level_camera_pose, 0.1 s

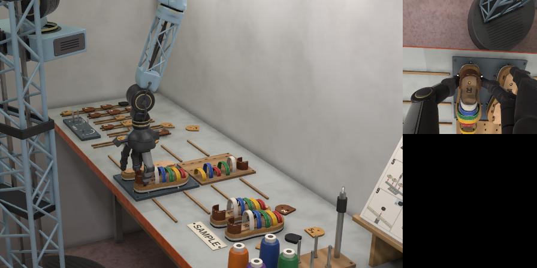R -196 948 2032, -1 100 0, -48 0 88, 37, tips 0 -31 175, 30 95 176, 0 30 178, -30 95 176. Base. Camera 1020, 0 36 93, 100 -1 0
R451737758499600500452500588037t500500500i500500500m500500500r500500500 B500500500

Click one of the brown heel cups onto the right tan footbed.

R451739758500600500452500588022t500533487m500448472
